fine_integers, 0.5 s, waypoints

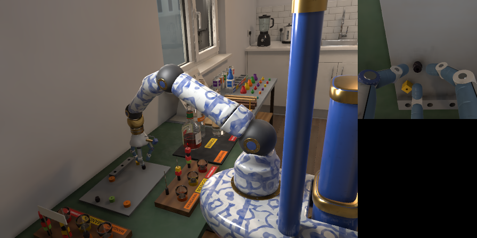R 614 -108 60, 0 -1 -100, 49 87 -1, 32, tips 0 -24 147, 21 12 147, -21 12 147. Base. Camera -103 709 707, 48 -79 -39, -87 -48 -9
61370,-10821,5975,7883,30395,-126,3241,0,-2414,14660,2116,1194,14652,-2112,1180,14682,0,0,0

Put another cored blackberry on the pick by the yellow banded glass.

61472,-10799,2847,7885,30384,-129,3243,0,-2386,14655,2153,1205,14650,-2116,1193,14678,17,7,1
